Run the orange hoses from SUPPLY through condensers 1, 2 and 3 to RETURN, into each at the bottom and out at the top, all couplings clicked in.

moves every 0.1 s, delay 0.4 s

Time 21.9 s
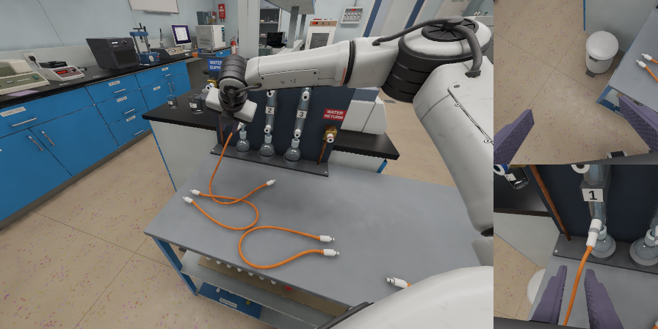C538 R481570385483577562595529491028e563508319 L398536282484591539593500537128e376504195 E478539

R472542475507462495500
R480552481507464496500
R487555488506470498500
R492551493505477499500
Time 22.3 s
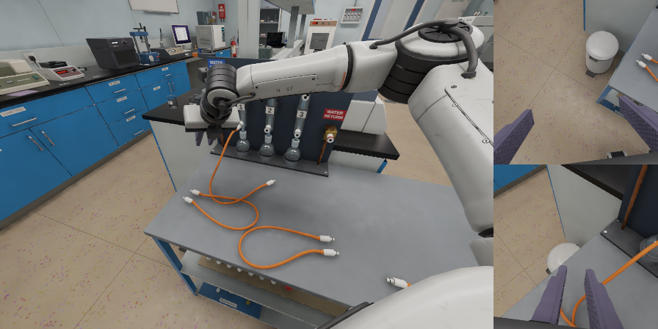C538 R462574367461577551588515545028e562510320 L398536282484591539593500537128e376504195 E478539

R497542496504484500500
R499533499503490500500
R501519500
hold
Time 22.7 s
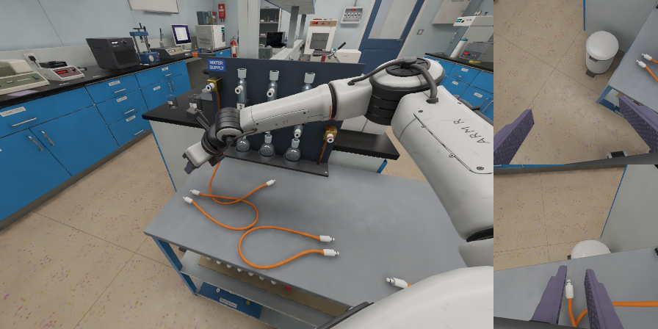C538 R452595358443575533554504584028e562522323 L398536282484591539593500537128e376504195 E478539

R500499500
hold
R500501500
R499509500
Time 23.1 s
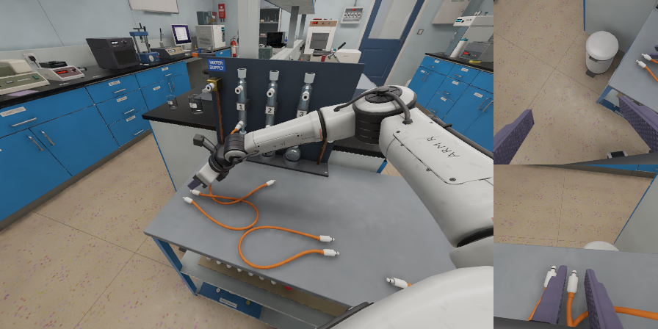C538 R452609357438574526539500592028e561530324 L398536282484591539593500537128e376504195 E478539

R499518500499501500500
R499521500
R499520500500501500500
R500518500
